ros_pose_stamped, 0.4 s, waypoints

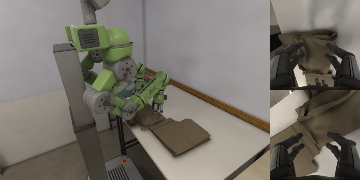R 353 -104 105, -9 8 -99, 47 88 3, 66, tips 18 -41 147, 18 41 146, -18 40 146, -18 -41 146. L 345 109 107, -8 -7 -99, 100 0 -8, 60, tips 18 38 147, 18 -38 147, -18 -38 147, -18 38 147. Base. Camera -130 -769 684, 40 80 -44, 88 -47 -6
right_pose: {position: {x: 0.3534, y: -0.1037, z: 0.1047}, orientation: {x: -0.241, y: -0.969, z: -0.027, w: 0.052}}
right_gripper: {position: 0.0658}
right_thumb: {thumb_x: 0.0180, thumb_y: -0.0412, thumb_z: 0.1466}
right_index: {index_x: 0.0184, index_y: 0.0406, index_z: 0.1464}
right_middle: {middle_x: -0.0184, middle_y: 0.0404, middle_z: 0.1462}
right_ring: {ring_x: -0.0184, ring_y: -0.0406, ring_z: 0.1464}
left_pose: {position: {x: 0.3449, y: 0.1090, z: 0.1066}, orientation: {x: -0.707, y: -0.705, z: 0.051, w: 0.002}}
left_gripper: {position: 0.0598}
left_thumb: {thumb_x: 0.0184, thumb_y: 0.0379, thumb_z: 0.1466}
left_index: {index_x: 0.0184, index_y: -0.0379, index_z: 0.1466}
left_middle: {middle_x: -0.0184, middle_y: -0.0378, middle_z: 0.1467}
left_ring: {ring_x: -0.0184, ring_y: 0.0378, ring_z: 0.1466}
base: {forward: 0.0000, left: 0.0000, turn_left: 0.000}

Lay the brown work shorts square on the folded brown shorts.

right_pose: {position: {x: 0.3833, y: -0.0996, z: 0.0988}, orientation: {x: -0.469, y: -0.880, z: -0.002, w: 0.070}}
right_gripper: {position: 0.0659}
right_thumb: {thumb_x: 0.0180, thumb_y: -0.0414, thumb_z: 0.1466}
right_middle: {middle_x: -0.0184, middle_y: 0.0407, middle_z: 0.1462}
right_ring: {ring_x: -0.0184, ring_y: -0.0415, ring_z: 0.1464}
left_pose: {position: {x: 0.3765, y: 0.1082, z: 0.1024}, orientation: {x: -0.707, y: -0.705, z: 0.064, w: 0.013}}
left_gripper: {position: 0.0602}
left_thumb: {thumb_x: 0.0184, thumb_y: 0.0382, thumb_z: 0.1467}
left_index: {index_x: 0.0184, index_y: -0.0382, index_z: 0.1467}
left_middle: {middle_x: -0.0184, middle_y: -0.0381, middle_z: 0.1467}
left_ring: {ring_x: -0.0184, ring_y: 0.0375, ring_z: 0.1466}
base: {forward: -0.0002, left: -0.0001, turn_left: 0.000}
